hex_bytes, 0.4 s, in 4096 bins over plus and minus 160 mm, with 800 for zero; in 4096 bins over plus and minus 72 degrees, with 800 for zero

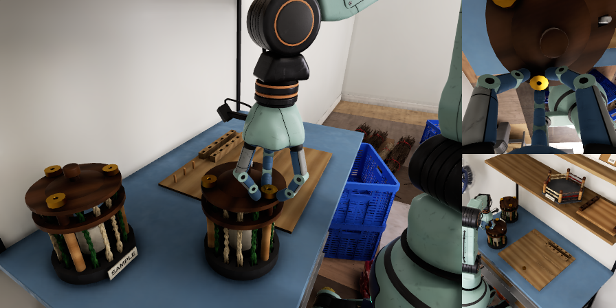R 62 267 384, 0 100 0, 91 0 42, 29, tips 0 -23 146, 20 7 146, -19 12 146. Base. Camera 1258, 0 47 88, 100 0 0

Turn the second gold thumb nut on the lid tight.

7FF7FD7A9801800543C5980080080080A817802800800800800800800
